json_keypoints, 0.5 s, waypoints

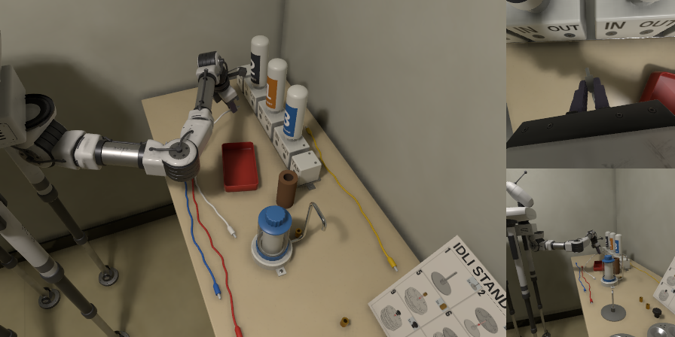R 809 155 80, 32 6 -94, 20 -98 1, 13. Base. Camera 487 -820 968, 25 59 -77, 93 -37 2
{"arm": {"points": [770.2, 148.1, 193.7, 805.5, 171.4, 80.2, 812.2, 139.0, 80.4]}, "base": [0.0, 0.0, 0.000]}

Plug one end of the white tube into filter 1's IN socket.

{"arm": {"points": [810.7, 120.6, 161.5, 849.6, 131.0, 48.0, 849.9, 110.5, 48.1]}, "base": [-0.1, 0.1, 0.000]}
